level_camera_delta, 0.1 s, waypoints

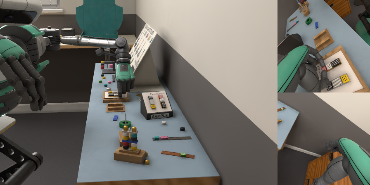R -232 194 587, 0 100 0, 98 0 -18, 96, tips 15 -12 123, 21 106 124, 4 106 125, -13 107 122, -28 104 102. L -76 436 1355, -3 100 5, -13 -5 99, 3, tips 17 -34 106, 20 -58 107, 6 -45 62, -10 -43 56, -22 -42 51. Base. Camera 1249, 0 30 96, 100 0 0

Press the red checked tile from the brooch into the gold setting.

R501500501500500500500 L500500500500500500497t499500500i500501500m500501501r500500500l501501501 B500500500
